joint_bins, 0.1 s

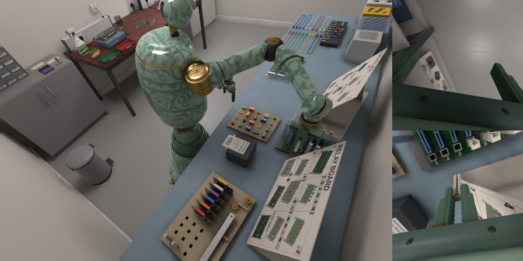R joints 107 4 103 100 56 89 -152, 343 -570 970, -1 0 -100, 41 -91 -1, 11. L joints 14 -3 -22 91 42 -122 65, 398 105 706, 0 0 -100, 0 100 0, 110. Torso joints 326. Base. Camera -166 -869 1697, 16 62 -77, 89 -42 -15

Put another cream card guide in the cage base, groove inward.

124 127 130 120 130 127 130 14 128 128 128 128 128 128 128 255 128 128 128 128
